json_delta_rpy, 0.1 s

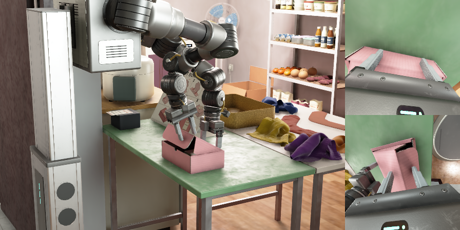R 398 -13 136, 29 0 -96, -96 0 -29, 50. L 533 31 48, -5 0 -100, 0 -100 0, 100. Base. Camera -597 -1702 707, 47 85 -24, 88 -48 0

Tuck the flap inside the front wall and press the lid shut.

{"right": {"position": {"x": 2.3, "y": -0.1, "z": -2.6}, "rotation": {"roll": 0.1, "pitch": -1.5, "yaw": 0.1}, "grip": 0.41}}
